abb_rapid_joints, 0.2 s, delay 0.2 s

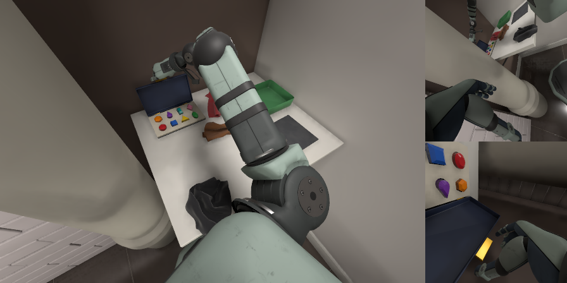R joints 120 12 -41 59 -66 7 -72, 690 -345 157, 74 -20 -64, 27 96 1, 47, tips 13 -1 104, 13 80 105, 5 37 63, -8 34 56. L joints 102 107 121 137 83 -41 -100, 270 329 164, 1 0 -100, -58 82 -1, 81, tips 13 10 103, 18 -89 104, 3 -90 105, -11 -90 102. Torso joints 669. Base. Head -46 54. Camera 104 -51 552, 41 -42 -81, -72 -70 0
T_ROB_R: MoveAbsJ [119.8,11.9,-41.4,59.5,-66.0,6.9,-72.1], vmax, fine, tool0;
T_ROB_R: g_MoveTo 46.6;
T_ROB_R: Set_thumb [12.6,-0.9,104.1];
T_ROB_R: Set_index [12.7,80.0,105.3];
T_ROB_R: Set_middle [5.2,36.8,62.6];
T_ROB_R: Set_ring [-8.4,33.8,55.8];
T_ROB_L: MoveAbsJ [102.5,106.8,120.9,136.9,82.6,-41.4,-99.7], vmax, fine, tool0;
T_ROB_L: g_MoveTo 80.6;
T_ROB_L: Set_thumb [12.6,10.3,103.3];
T_ROB_L: Set_index [17.7,-89.0,104.3];
T_ROB_L: Set_middle [3.4,-89.5,105.3];
T_ROB_L: Set_ring [-10.5,-90.1,102.1];
Set_torso [668.9];
Set_base [0.0,0.0,0.0];
Set_head [-45.7,54.3];

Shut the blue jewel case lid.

T_ROB_R: MoveAbsJ [117.8,13.1,-40.2,55.4,-65.0,6.1,-70.5], vmax, fine, tool0;
T_ROB_R: Set_thumb [12.5,-0.5,104.4];
T_ROB_R: Set_index [12.6,80.0,105.3];
T_ROB_R: Set_middle [5.2,36.8,62.9];
T_ROB_R: Set_ring [-8.4,33.7,56.0];
Set_base [-0.2,-0.1,0.0];
